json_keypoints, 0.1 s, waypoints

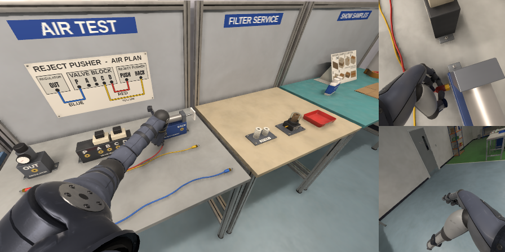R 381 -404 523, 80 -16 -57, -19 -98 0, 96, tips 15 -12 123, 21 106 124, 4 106 125, -13 107 122, -28 104 102. L 549 569 34, 63 11 -77, 76 -33 57, 1, tips 16 -35 105, 18 -58 107, 6 -45 63, -10 -43 56, -22 -42 51. Base. Head 37 38. Camera 117 49 645, 63 47 -62, 60 -80 0
{"right": {"points": [284.7, -385.8, 591.6, 392.4, -347.6, 523.0, 370.2, -461.4, 522.7], "thumb": [14.9, -11.9, 123.1], "index": [21.1, 105.6, 124.2], "middle": [3.9, 106.2, 125.3], "ring": [-12.6, 106.7, 121.6], "little": [-28.2, 104.4, 102.2]}, "left": {"points": [474.0, 556.5, 126.7, 557.1, 566.1, 40.0, 541.3, 572.9, 28.1], "thumb": [15.7, -35.5, 104.9], "index": [18.4, -57.8, 107.3], "middle": [6.4, -44.9, 62.9], "ring": [-10.1, -43.3, 55.8], "little": [-21.8, -41.9, 50.9]}, "base": [0.0, 0.0, 0.000], "head": [0.647, 0.668]}

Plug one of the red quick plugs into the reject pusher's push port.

{"right": {"points": [285.9, -383.3, 592.3, 393.5, -345.2, 523.5, 371.2, -459.0, 523.4]}, "left": {"points": [480.5, 571.4, 126.9, 563.7, 581.0, 40.4, 548.7, 587.7, 29.0], "thumb": [20.9, -51.9, 94.6], "index": [22.3, -41.4, 97.9], "middle": [6.4, -45.7, 62.9], "ring": [-10.2, -43.4, 55.6], "little": [-21.0, -40.2, 51.8]}, "base": [0.1, 0.0, 0.000], "head": [0.640, 0.669]}
